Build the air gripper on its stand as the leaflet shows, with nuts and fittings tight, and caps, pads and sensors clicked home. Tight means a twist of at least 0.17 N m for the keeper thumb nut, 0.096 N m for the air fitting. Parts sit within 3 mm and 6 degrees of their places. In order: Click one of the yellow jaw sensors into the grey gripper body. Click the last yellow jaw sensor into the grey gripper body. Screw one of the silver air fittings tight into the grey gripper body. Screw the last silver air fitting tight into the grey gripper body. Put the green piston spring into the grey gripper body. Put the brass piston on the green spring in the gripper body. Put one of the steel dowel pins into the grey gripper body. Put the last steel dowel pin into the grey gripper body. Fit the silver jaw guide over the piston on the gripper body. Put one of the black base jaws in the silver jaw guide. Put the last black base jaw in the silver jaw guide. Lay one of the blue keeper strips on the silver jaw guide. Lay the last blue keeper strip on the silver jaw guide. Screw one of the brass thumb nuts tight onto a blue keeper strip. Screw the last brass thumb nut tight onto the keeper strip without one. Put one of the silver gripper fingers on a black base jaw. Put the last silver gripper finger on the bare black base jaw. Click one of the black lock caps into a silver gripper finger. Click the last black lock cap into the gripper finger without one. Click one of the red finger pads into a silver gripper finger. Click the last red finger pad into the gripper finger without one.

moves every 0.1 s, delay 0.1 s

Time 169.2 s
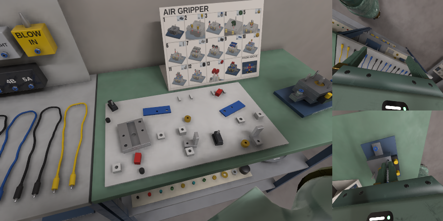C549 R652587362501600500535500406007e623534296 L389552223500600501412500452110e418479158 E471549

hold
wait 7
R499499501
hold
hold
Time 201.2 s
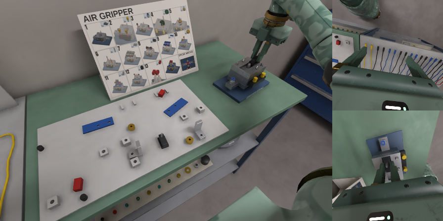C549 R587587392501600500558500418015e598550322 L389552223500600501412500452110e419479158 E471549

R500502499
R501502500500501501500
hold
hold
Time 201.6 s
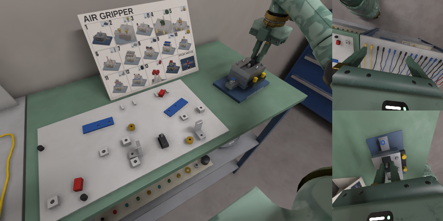C549 R588587392500600500558500418015e598550323 L389552223500600501412501452110e419479159 E471549

hold
R500499500
R501496500
R500493500
R500491499
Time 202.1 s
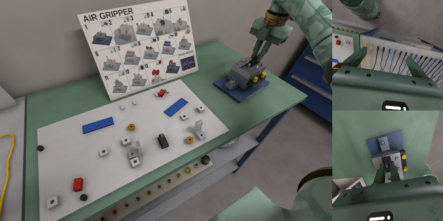C549 R588586391500600500557500418015e598549322 L389552223500600501412500452110e419479158 E471549

hold
hold
hold
hold
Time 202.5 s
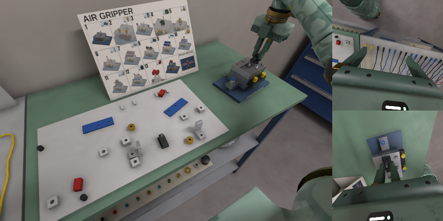C549 R588584391500600500557500418015e598549323 L389552223500600501412500452110e419479158 E471549

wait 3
R499502500
R498505500
R498507500
R499506500
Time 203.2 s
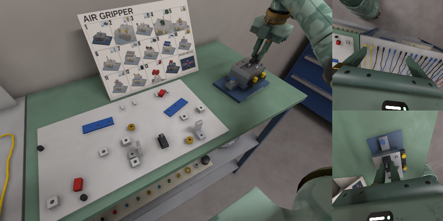C549 R587586392500600500557500418015e598550323 L389552223500600501412500452110e419479158 E471549

R500504500
hold
hold
hold
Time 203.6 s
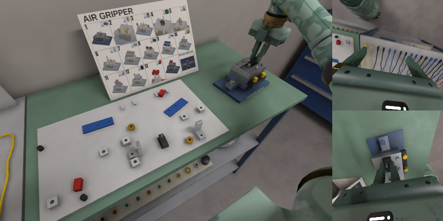C549 R587588392500600500557500418015e598550322 L389552223500600501412500452110e419479158 E471549

R500503499
R500506500
R500505500500499500500
hold
hold
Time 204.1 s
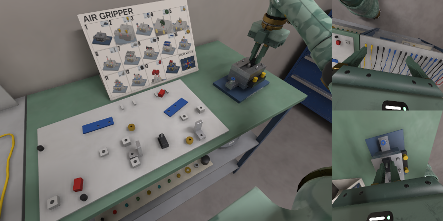C549 R587589392500600500558500419015e598551322 L389552223500600501412500452110e419479159 E471549

hold
R500500500
R500500499500500500510
R500500499500500500509
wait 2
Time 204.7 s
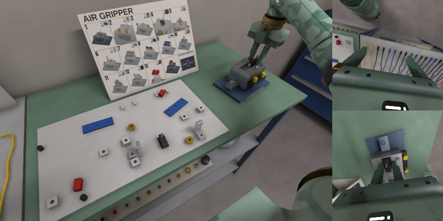C549 R587589392500600500558500419024e598551322 L389552223500600501412500452110e419479158 E471549

R500497500
R500487500
R499477498500501500506
R491477491500506500500
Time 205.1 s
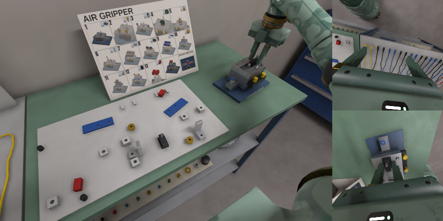C549 R587586392500600500558500419024e598549323 L389552223500600501412500452110e419479158 E471549

R481485484500511500500
R474495477499516500500
R470502473499518500500
R468505471499519500500
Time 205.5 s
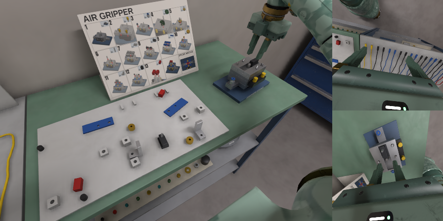C549 R578581384501600501542500409030e604547319 L389552223500600501412500452110e419479158 E471549

R467506470499520501500
R467505470499520501500
R467505471499520501500
R466505471498520501500
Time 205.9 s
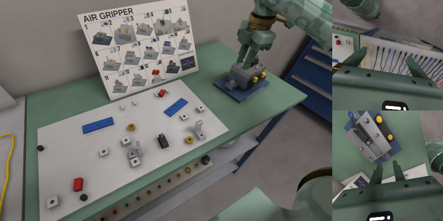C549 R564583372501600501515501401030e607545316 L389552223500600501412500452110e419479159 E471549

R467506471498519501500
R467506471499519501500
R467505471499520501500
R467505471499520500500
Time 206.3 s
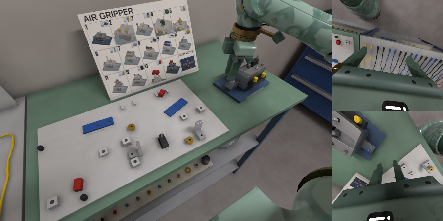C549 R550586360500600501486501401030e606545317 L389552223500600501412500452110e419479158 E471549

R467505471499519500500
R467505471499519501500
R467505471499519501500
R467505472499519500500
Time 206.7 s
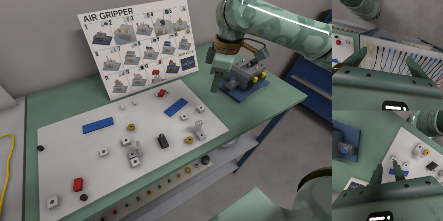C549 R536588348500600500458500409030e601546321 L389552223500600501412500452110e419479158 E471549

R467506471499520500500
R467505471500520500500
R468505472500519501500
R468505472499519501500e473504513
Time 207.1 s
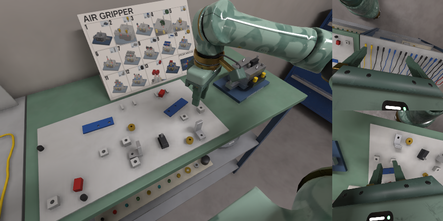C549 R522590336501600501434501425030e591547327 L389552223500600501412500452110e419479158 E471549

R468505472499519500500e470504514
R467505471500519500500
R468506472500519500500
R471510474499518501500
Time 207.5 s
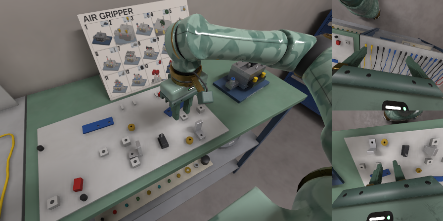C549 R508593324501600501416501446030e577547333 L389552223500600501412500452110e419479158 E471549

R475516478499516501500
R484520486500510501500
R493520494
R499513498
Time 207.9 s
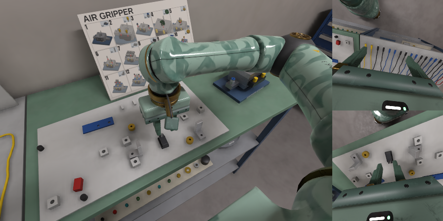C549 R499600316500600500407501463030e569551335 L389552223500600501412500452110e419479158 E471549

hold
R500500500500500500500
hold
hold
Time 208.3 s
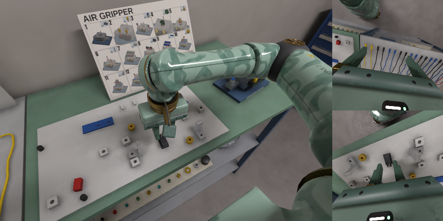C549 R499602316500600500407500463030e568552334 L389552223500600501412500452110e419479158 E471549

hold
hold
R500505499
R500510499500499500500e500512497
R500512499
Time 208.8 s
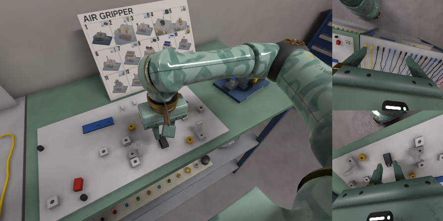C549 R499604316500600500407500463030e569554334 L389552223500600501412500452110e419479158 E471549

R500511499
R500510500
R500509500
R500506500
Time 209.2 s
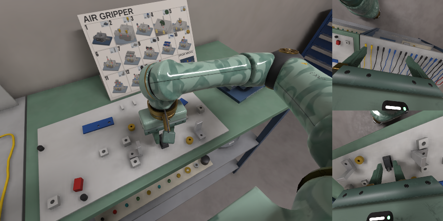C549 R499609316500600500407500462030e569558333 L389552223500600501412500452110e419479159 E471549

R500502499500500500471
hold
hold
hold
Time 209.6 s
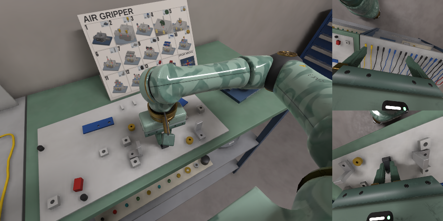C549 R499610316500600500407500462015e569558333 L389552223500600501412500452110e419479159 E471549

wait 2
R501498501
R506491505500496500500
R513483511500491500500
R525481521500484500500
R535482530500478500500
